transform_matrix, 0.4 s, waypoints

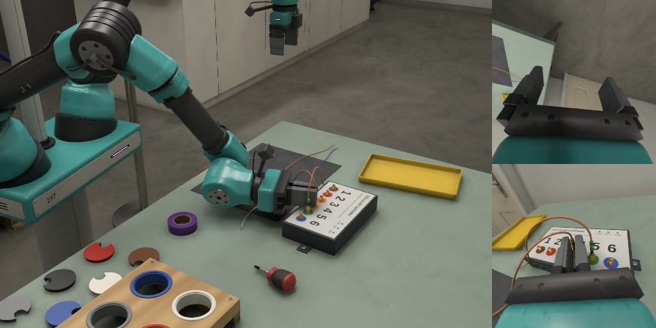R 814 -89 62, 98 20 -3, 20 -98 0, 8. L 534 441 201, 0 0 -100, 0 100 0, 94. Camera 1147 -1067 684, -39 79 -47, 90 43 -2
right matrix: 0.025 0.204 0.979 0.814 0.004 -0.979 0.204 -0.089 1.000 -0.002 -0.025 0.062; gripper: 0.008
left matrix: -1.000 0.000 0.000 0.534 0.000 1.000 -0.001 0.441 0.000 -0.001 -1.000 0.201; gripper: 0.094

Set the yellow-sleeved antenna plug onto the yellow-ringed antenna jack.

right matrix: 0.063 -0.157 0.986 0.814 -0.015 -0.988 -0.157 -0.086 0.998 -0.005 -0.065 0.061; gripper: 0.000
left matrix: -1.000 0.000 0.000 0.534 0.000 1.000 0.000 0.441 0.000 0.000 -1.000 0.201
